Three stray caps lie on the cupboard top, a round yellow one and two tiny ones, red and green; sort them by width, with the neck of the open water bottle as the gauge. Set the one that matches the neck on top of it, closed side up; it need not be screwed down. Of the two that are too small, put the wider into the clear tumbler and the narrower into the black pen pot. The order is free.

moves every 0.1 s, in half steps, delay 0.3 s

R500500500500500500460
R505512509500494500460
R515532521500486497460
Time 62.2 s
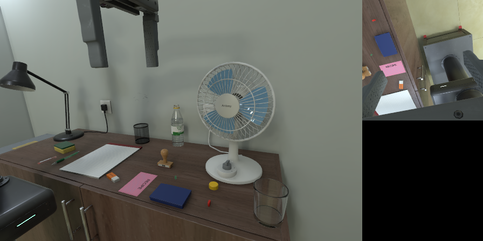C516 R481502321500600500459500409110e382443332

R526554538502478496500
R535570552502470496460
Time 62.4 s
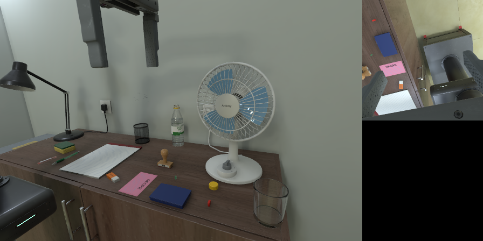C516 R481502321500600500459500409110e382443332

R539582561501464494464
R541584562501464494500
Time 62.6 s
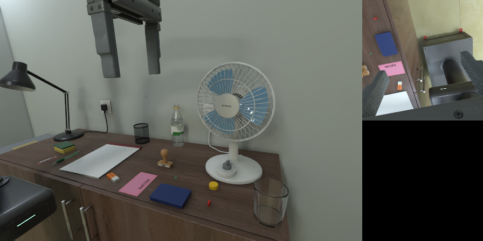C516 R483506324501600500465501406099e383443332

R541584562501464494500
R542586561502464493500
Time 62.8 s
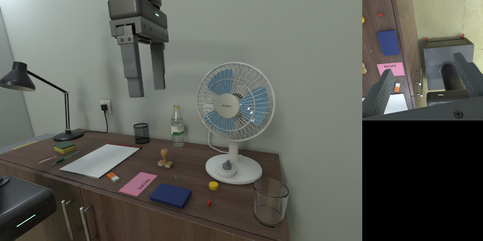C516 R488515330502600501477502403081e386444332

R539586561502462493500
R541584560502464493500
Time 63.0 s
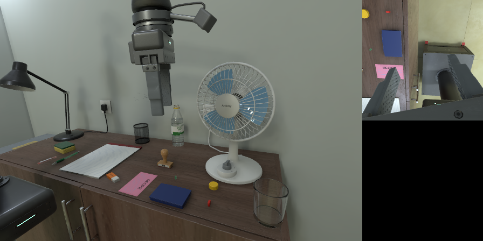C516 R492524337504600502490502400068e390445333

R541584562501464494500
R539586561501464494500
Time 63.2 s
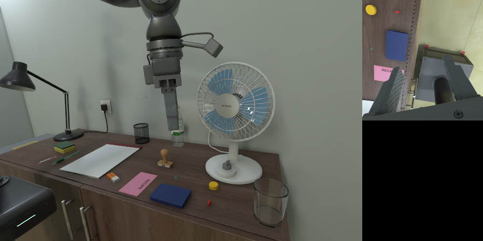C516 R497534343506600503504503400058e396448334

R539586561502464493500
R541584560502464493500
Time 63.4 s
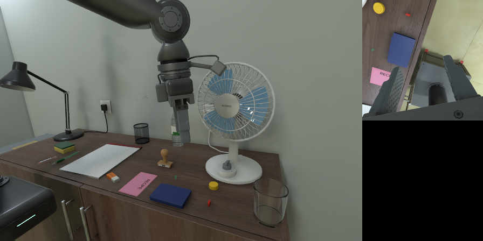C516 R500540348507600504515503401058e402450334

R539584561502462493500
R538586559502462493500
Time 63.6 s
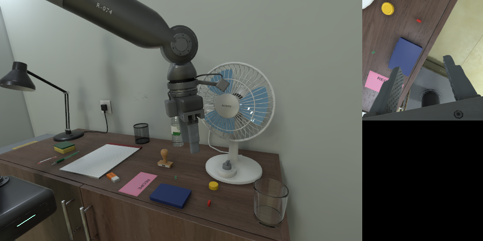C516 R506552356509599506532503405058e408454336

R537586558501464494500
R536584556501466494500
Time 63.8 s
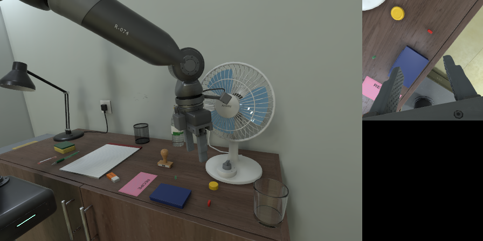C516 R510561363510599508545502411058e415458336

R530570546501472494500
R520550530502480496500
